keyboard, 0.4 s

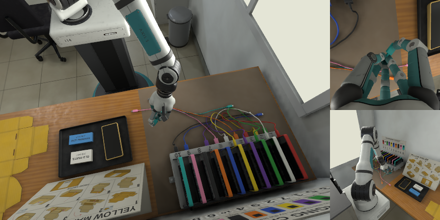R -42 704 265, -19 94 -29, -62 11 77, 0, tips 0 -9 148, 42 -14 146, 7 1 149, -3 7 150, -8 -3 151. Base. Camera 1599, -2 92 39, 100 2 0

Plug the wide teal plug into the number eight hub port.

> d42 f5 s9 k3 q16 j4 middle -1 0 0
